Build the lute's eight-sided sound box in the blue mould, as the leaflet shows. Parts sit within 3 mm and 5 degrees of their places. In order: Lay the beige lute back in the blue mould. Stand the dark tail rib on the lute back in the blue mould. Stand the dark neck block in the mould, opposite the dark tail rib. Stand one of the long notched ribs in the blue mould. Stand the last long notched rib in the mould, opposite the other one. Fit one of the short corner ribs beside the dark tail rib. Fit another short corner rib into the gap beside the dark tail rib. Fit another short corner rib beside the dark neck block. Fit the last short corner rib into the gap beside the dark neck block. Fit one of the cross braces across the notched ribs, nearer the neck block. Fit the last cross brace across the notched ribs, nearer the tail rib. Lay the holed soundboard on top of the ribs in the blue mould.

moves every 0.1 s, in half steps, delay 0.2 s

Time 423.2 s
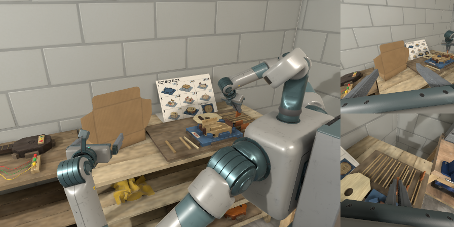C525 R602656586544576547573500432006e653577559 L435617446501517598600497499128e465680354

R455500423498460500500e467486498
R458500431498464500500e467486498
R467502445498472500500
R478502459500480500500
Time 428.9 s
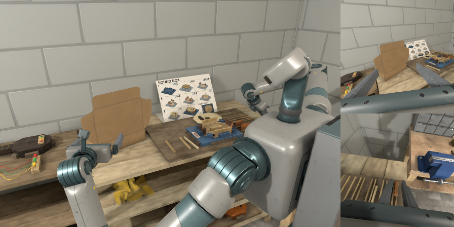C525 R646666579559576525539500408027e686590551 L435617446501517598600497499128e465680354

hold
hold
R500498498
hold
R500498498
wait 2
R502516498
R502536498
R502550500
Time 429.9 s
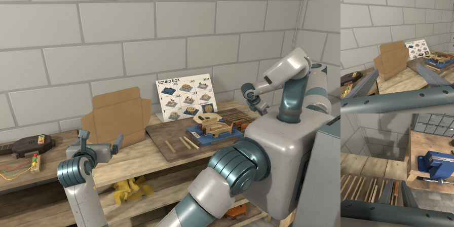C525 R645666579559576525539500408027e686590551 L436617446501517598600497499128e465680354

R500550500
R500534500
hold
hold
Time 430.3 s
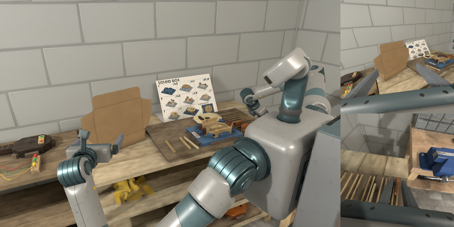C525 R645675579560576525539500408027e685593553 L435617446501517598600497499128e465680354

hold
R502498498500500500472
hold
hold
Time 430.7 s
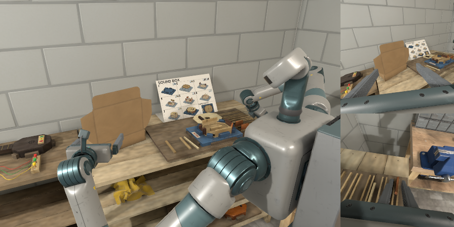C525 R645676579559576525539500408025e684594553 L436617446501517598600497499128e465680354

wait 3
R500494498
R500480498
R500458500
R502430500500498502500
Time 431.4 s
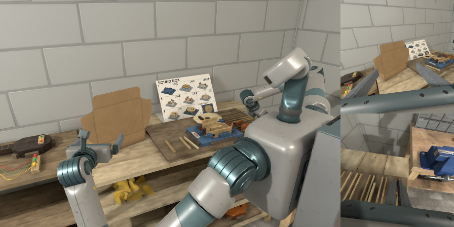C525 R645675579559576525539500408006e684594553 L436617446501517598600497499128e465680354

R498410498500496500500
R486410501500484500500
R472426503500470498500e497470494
R460454506500460498500e493472497
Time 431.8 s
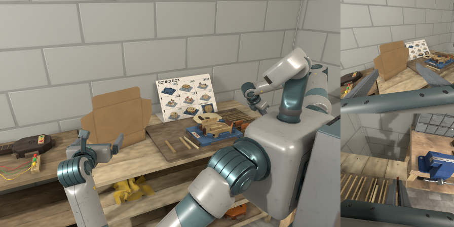C525 R645663579558577526541500409006e687591551 L436617446501517598600497499128e465680354

R454478507500454500500
R454494507500454500500
R455498509500454500500
R452500507500452500500
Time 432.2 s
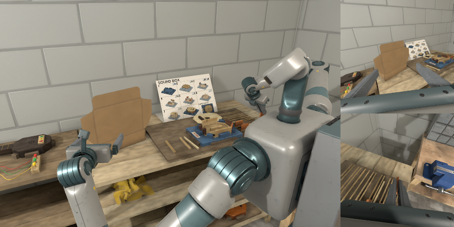C525 R638656580551577539562500421006e687587550 L435617446501517598600497499128e465680354

R452500507500452502500
R452498507500452502500e507498495
R454498507500454502500
R454498507500452500500
